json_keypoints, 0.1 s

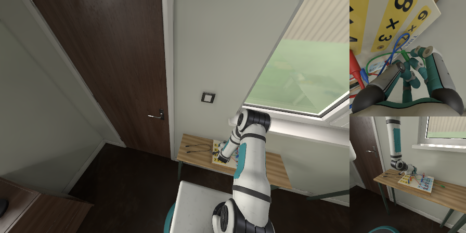R 621 -104 86, 77 -27 -58, 53 -25 81, 16, tips 0 28 100, 23 -8 146, 8 6 144, -8 7 144, -24 -7 146. Base. Camera 20 207 1016, 65 17 -74, 25 -97 0
{"arm": {"points": [529.4, -71.1, 156.3, 611.7, -99.4, 71.7, 630.9, -108.3, 101.1], "thumb": [0.0, 27.7, 99.8], "index": [22.8, -7.9, 146.2], "middle": [8.3, 5.8, 144.3], "ring": [-8.2, 6.5, 143.8], "little": [-23.5, -7.3, 146.5]}, "base": [0.0, 0.0, 0.000]}

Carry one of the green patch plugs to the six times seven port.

{"arm": {"points": [527.4, -69.9, 153.8, 613.6, -100.0, 75.2, 625.0, -105.3, 92.6], "thumb": [0.0, 27.5, 99.6], "index": [22.9, -8.0, 146.3], "middle": [1.9, 4.6, 141.7], "ring": [-1.2, 3.6, 140.5], "little": [-23.5, -7.5, 146.0]}}
